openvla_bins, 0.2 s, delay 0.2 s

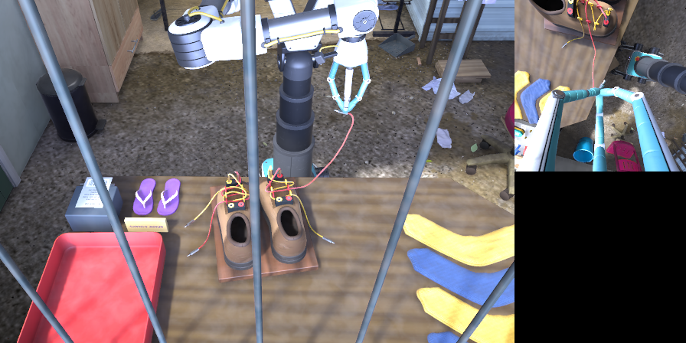R 228 -163 1173, 6 70 71, 17 -71 69, 0, tips 0 -6 198, 2 4 199, -6 2 198. Base. Camera 1835, -2 -69 -72

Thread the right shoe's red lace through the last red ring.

106 150 138 115 127 102 5 128 128 128 128 128 128 128 128 128 128 128 128
